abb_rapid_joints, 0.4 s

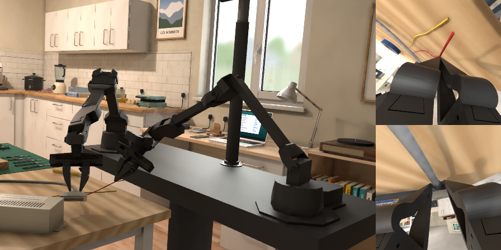R joints 47 45 71 17 32 -26, 473 12 53, 26 50 -83, -88 48 1, 21. L joints 78 45 75 -53 60 133, 310 -36 56, 71 -2 -70, -31 89 -34, 0. Camera 919 977 379, -66 -74 -11, -75 66 6
T_ROB_R: MoveAbsJ [46.6,44.7,71.0,16.7,32.2,-26.1], vmax, fine, tool0;
T_ROB_R: g_MoveTo 20.8;
T_ROB_L: MoveAbsJ [78.2,44.9,75.4,-52.9,60.2,133.1], vmax, fine, tool0;
T_ROB_L: g_MoveTo 0.0;

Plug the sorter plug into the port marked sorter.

T_ROB_R: MoveAbsJ [44.7,45.5,71.6,5.5,29.6,-8.0], vmax, fine, tool0;
T_ROB_R: g_MoveTo 10.8;
T_ROB_L: g_MoveTo 0.5;
